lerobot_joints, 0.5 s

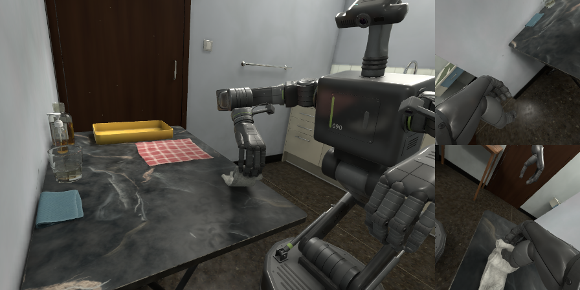R joints 85 45 -73 115 89 -59 -11, 447 -55 818, 1 6 -100, 22 97 6, 7, tips 15 39 123, 21 61 125, 4 61 125, -13 58 122, -28 60 109. L joints 86 77 -59 123 75 -74 35, 478 307 892, 0 -1 -100, -98 20 0, 32, tips 15 -23 124, 21 -70 125, 4 -70 125, -12 -71 122, -28 -73 110. Torso joints 157. Base. Camera 861 421 1103, -49 -81 -33, -87 49 8
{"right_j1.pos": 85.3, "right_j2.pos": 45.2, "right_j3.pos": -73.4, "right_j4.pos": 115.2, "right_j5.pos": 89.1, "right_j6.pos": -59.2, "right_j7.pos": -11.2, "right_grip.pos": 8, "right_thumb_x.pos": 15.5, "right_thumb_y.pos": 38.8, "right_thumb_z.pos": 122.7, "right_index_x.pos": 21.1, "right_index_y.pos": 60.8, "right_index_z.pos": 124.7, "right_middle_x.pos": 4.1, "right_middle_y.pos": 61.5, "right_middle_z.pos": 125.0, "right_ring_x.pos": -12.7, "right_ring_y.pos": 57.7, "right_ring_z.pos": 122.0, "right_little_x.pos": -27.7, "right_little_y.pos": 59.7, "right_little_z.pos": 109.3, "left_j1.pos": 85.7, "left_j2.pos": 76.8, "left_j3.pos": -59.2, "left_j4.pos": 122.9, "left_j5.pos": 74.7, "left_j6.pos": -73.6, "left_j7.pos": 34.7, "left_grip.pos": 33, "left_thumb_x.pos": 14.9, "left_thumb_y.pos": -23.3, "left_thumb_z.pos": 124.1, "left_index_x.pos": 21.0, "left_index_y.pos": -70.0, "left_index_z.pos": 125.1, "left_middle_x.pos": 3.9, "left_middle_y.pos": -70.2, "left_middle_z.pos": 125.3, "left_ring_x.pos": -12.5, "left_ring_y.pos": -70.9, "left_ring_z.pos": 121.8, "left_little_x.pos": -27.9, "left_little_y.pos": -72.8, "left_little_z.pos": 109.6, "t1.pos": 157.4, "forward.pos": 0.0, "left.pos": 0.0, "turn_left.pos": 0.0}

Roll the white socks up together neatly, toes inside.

{"right_j1.pos": 68.9, "right_j2.pos": 55.4, "right_j3.pos": -61.3, "right_j4.pos": 110.8, "right_j5.pos": 115.8, "right_j6.pos": -50.1, "right_j7.pos": -49.4, "right_grip.pos": 0, "right_thumb_x.pos": 16.5, "right_thumb_y.pos": 44.8, "right_thumb_z.pos": 120.8, "right_index_x.pos": 21.1, "right_index_y.pos": 55.8, "right_index_z.pos": 123.7, "right_middle_x.pos": 4.1, "right_middle_y.pos": 58.6, "right_middle_z.pos": 123.6, "right_ring_x.pos": -12.7, "right_ring_y.pos": 56.0, "right_ring_z.pos": 122.0, "right_little_x.pos": -27.7, "right_little_y.pos": 58.8, "right_little_z.pos": 109.3, "left_j1.pos": 85.7, "left_j2.pos": 76.7, "left_j3.pos": -59.2, "left_j4.pos": 122.9, "left_j5.pos": 74.6, "left_j6.pos": -73.6, "left_j7.pos": 34.7, "left_grip.pos": 33, "left_thumb_x.pos": 15.1, "left_thumb_y.pos": -23.4, "left_thumb_z.pos": 124.1, "left_index_x.pos": 21.0, "left_index_y.pos": -70.1, "left_index_z.pos": 125.1, "left_middle_x.pos": 4.0, "left_middle_y.pos": -70.3, "left_middle_z.pos": 125.2, "left_ring_x.pos": -12.5, "left_ring_y.pos": -70.9, "left_ring_z.pos": 121.8, "left_little_x.pos": -27.9, "left_little_y.pos": -72.9, "left_little_z.pos": 109.6, "t1.pos": 157.4, "forward.pos": 0.0, "left.pos": 0.2, "turn_left.pos": 0.0}
